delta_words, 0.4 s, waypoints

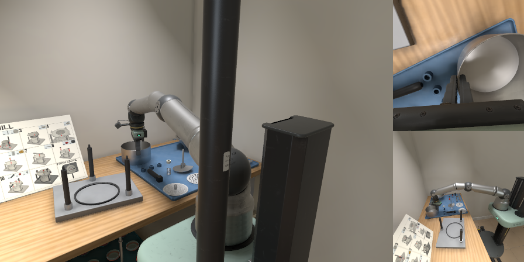R -276 489 1220, 0 100 0, -35 0 94, 4. Base. Camera 567, 1 29 96, 100 -2 0

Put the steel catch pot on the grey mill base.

R up 45 near 5 tipaway 0 close 4 B500501500
